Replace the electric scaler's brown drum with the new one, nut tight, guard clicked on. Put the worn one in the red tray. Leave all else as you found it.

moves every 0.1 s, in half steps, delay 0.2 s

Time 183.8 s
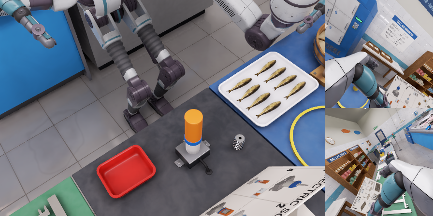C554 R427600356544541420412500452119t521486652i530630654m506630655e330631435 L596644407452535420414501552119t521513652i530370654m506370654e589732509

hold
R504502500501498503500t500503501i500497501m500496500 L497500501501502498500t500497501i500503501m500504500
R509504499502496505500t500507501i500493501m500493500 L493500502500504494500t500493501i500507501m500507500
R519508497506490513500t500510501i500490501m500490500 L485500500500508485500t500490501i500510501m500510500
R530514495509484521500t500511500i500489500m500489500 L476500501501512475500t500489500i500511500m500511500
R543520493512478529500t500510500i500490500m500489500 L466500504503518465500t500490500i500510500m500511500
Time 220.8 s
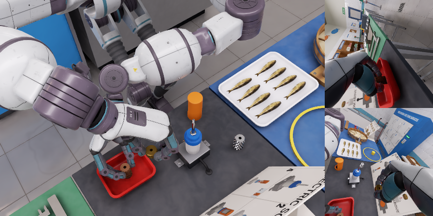C554 R485659339500600500600500503016t521538654i530577655m506573654e372621403 L461713354550570450571500571022t521464653i530421654m506421655e552665455

hold
L500502500t501493499i500505499m500502499
L500500500t501500500i501500500m500501500
Lt500501500i500499500m500499500
L500500500
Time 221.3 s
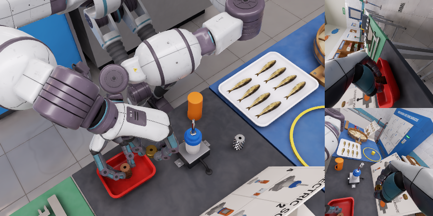C554 R485659339500600500600500503016t521538654i530577655m506573654e372621403 L461713354550570450571500571023t521464653i530421654m506421655e552665455

L499492502t500500499i499499500m500499500
L496480505t500501500i500499500m500498500
L492462510t500505500i500495500m500495500
L489450513t501509500i500491500m500491500e496468499
L493444517t501511500i500489500m500489500e500464500
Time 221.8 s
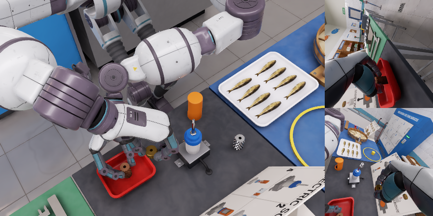C554 R485659339500600500600500503016t521538654i530577655m506573654e372621403 L461710355550571450571500571027t520466653i530419654m506419655e552663455

L505444521502502501500t501511500i500488500m500488500e516464508
Rt501513496m501497499 L533452530502508501500t500511500i500489500m500489499e549470523
L560456539500512500500t500509500i500491500m500491499
L587464547500514500500i500495500
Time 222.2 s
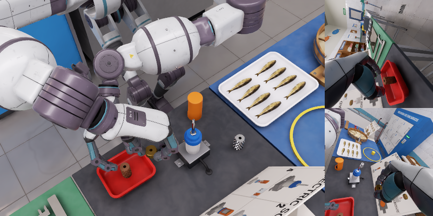C554 R485659339500600500600500503016t521538654i530577655m506573654e372621403 L460699359549571449572500570052t521478653i530406655m506406655e556656457

L598466551500516500500m500497500
L602468553502518501500e616484578
L601468555502518501500e611480584
L602466553500518500500e601484587
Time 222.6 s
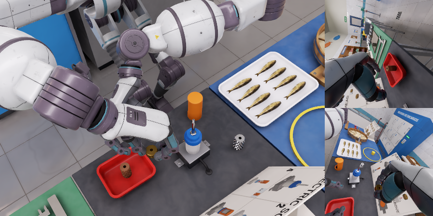C554 R486659339500600500600500503016t521539653i530577655m506574654e372621403 L477691368543570444579500561066t521485653i530399654m506399654e578654469

L602468553500518500500e598488594
R500498500 L602466553502518501500
L602468553502518501500
L602468553502518501500
